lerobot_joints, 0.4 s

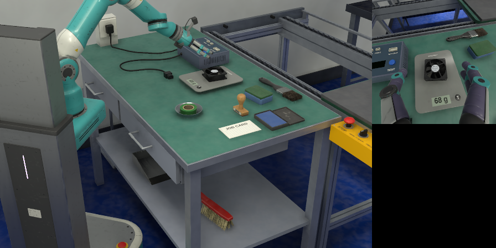R joints 33 36 98 -119 19 -147, 519 -368 148, 50 -64 -59, -79 -61 -2, 100, tips 0 -58 122, 10 57 123, -10 57 123. Torso joints 487. Camera -1350 -864 918, 83 25 -50, 28 -96 -1
{"j1.pos": 33.0, "j2.pos": 35.9, "j3.pos": 98.4, "j4.pos": -119.2, "j5.pos": 19.1, "j6.pos": -146.7, "grip.pos": 95, "thumb_x.pos": 0.0, "thumb_y.pos": -57.8, "thumb_z.pos": 121.8, "index_x.pos": 9.7, "index_y.pos": 56.7, "index_z.pos": 123.3, "middle_x.pos": -9.7, "middle_y.pos": 56.9, "middle_z.pos": 123.3, "t1.pos": 487.4}

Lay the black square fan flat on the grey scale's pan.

{"j1.pos": 32.8, "j2.pos": 34.8, "j3.pos": 99.3, "j4.pos": -117.7, "j5.pos": 19.2, "j6.pos": -148.1, "grip.pos": 94, "thumb_x.pos": 0.0, "thumb_y.pos": -57.7, "thumb_z.pos": 121.9, "index_x.pos": 9.7, "index_y.pos": 56.6, "index_z.pos": 123.4, "middle_x.pos": -9.7, "middle_y.pos": 56.3, "middle_z.pos": 123.4, "t1.pos": 487.4}
